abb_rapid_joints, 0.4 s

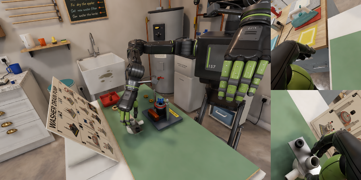R joints 102 51 -105 95 71 -53 46, 584 -236 69, 1 1 -100, 99 14 1, 41, tips 15 18 124, 24 74 125, 6 74 126, -10 40 65, -21 39 59. L joints 101 24 -59 90 65 -108 55, 527 94 304, 0 0 -100, -100 0 0, 96, tips 15 12 123, 21 -106 124, 4 -106 125, -13 -107 122, -28 -104 102. Torso joints 403. Base. Camera 911 131 496, -62 -61 -49, -64 76 -12
T_ROB_R: MoveAbsJ [101.5,50.6,-105.4,95.4,71.1,-53.5,45.6], vmax, fine, tool0;
T_ROB_R: g_MoveTo 41.2;
T_ROB_R: Set_thumb [14.9,18.0,124.4];
T_ROB_R: Set_index [23.8,74.1,125.3];
T_ROB_R: Set_middle [6.1,74.2,125.6];
T_ROB_R: Set_ring [-9.7,39.7,65.5];
T_ROB_R: Set_little [-21.4,39.3,59.3];
T_ROB_L: MoveAbsJ [101.2,23.6,-58.7,89.6,64.9,-108.4,55.3], vmax, fine, tool0;
T_ROB_L: g_MoveTo 96.0;
T_ROB_L: Set_thumb [15.0,12.0,123.1];
T_ROB_L: Set_index [21.1,-105.6,124.2];
T_ROB_L: Set_middle [4.0,-106.2,125.3];
T_ROB_L: Set_ring [-12.6,-106.9,121.5];
T_ROB_L: Set_little [-28.2,-104.4,102.2];
Set_torso [402.8];
Set_base [0.0,0.0,0.0];

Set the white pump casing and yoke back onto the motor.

T_ROB_R: MoveAbsJ [101.3,50.7,-105.5,95.5,70.8,-53.2,45.7], vmax, fine, tool0;
T_ROB_R: g_MoveTo 29.8;
T_ROB_R: Set_thumb [14.8,24.1,124.5];
T_ROB_R: Set_index [23.8,69.1,125.3];
T_ROB_R: Set_middle [6.0,68.3,124.5];
T_ROB_R: Set_ring [-9.7,39.8,65.6];
T_ROB_R: Set_little [-21.0,39.2,59.5];
Set_base [-0.1,0.1,0.0];
